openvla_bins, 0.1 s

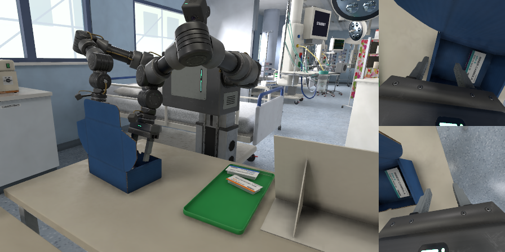R -414 9 1118, -13 98 13, -76 -19 62, 52. L -181 106 905, -20 98 4, -80 -18 57, 63. Base. Camera 459, 2 -96 -27

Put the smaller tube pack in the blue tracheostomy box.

128 128 128 128 128 128 121 145 132 116 129 104 121 155 128 128 128
